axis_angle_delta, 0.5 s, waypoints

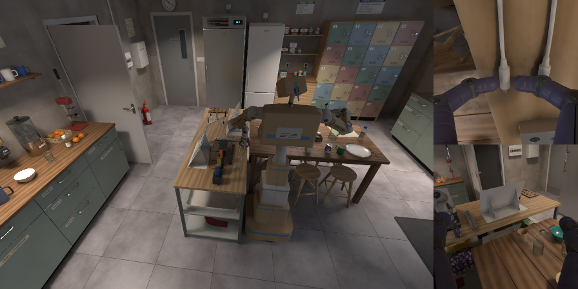R 441 -314 439, 44 89 -7, 89 -45 -13, 126, tips 0 -74 146, 0 74 147. L 335 322 7, 12 -1 -99, 10 99 0, 14, tips 0 16 130, 0 -15 131. Base. Camera -1498 364 1324, 81 12 -58, 13 -99 -2

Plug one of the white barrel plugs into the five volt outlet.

right position: 0.0 0.0 0.0; rotation: -0.21 -0.98 0.04 0.1
left position: 0.0 0.0 -1.1; rotation: -0.03 -1.00 -0.06 0.2; gripper: 1.5; thumb: 0.0 0.0 0.0; index: 0.0 0.0 0.0
